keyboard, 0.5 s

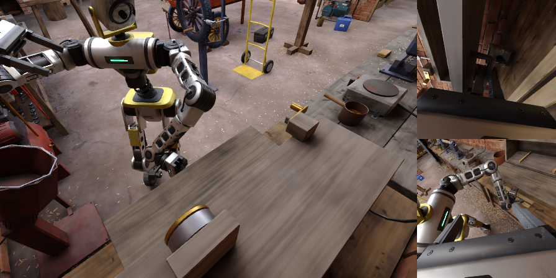R -446 240 540, 81 56 15, 12 10 -99, 110. L -61 608 363, 81 5 -58, -4 100 4, 12. Camera 1550, -2 73 68, 100 3 0

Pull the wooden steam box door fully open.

L> a6 w5 z15
